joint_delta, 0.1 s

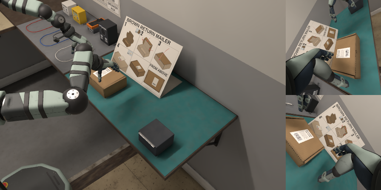R joints 85 38 104 94 69 32 -52, 598 -145 1046, 8 1 -100, 99 15 8, 81, tips 12 -10 103, 17 88 104, 3 90 106, -11 90 102. L joints 118 22 46 85 25 -14 -59, 597 88 1043, -3 3 -100, -74 67 4, 81, tips 12 10 103, 18 -89 104, 4 -89 105, -11 -90 102. Torso joints 815. Base. Camera 109 -967 1868, 46 53 -72, 76 -65 1

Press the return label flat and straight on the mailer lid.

R500500500499499500499500t500500501i500501500m500500500r500500500 L518535515516518510499499t500500500i500501501m500500500r500500500 B500500500
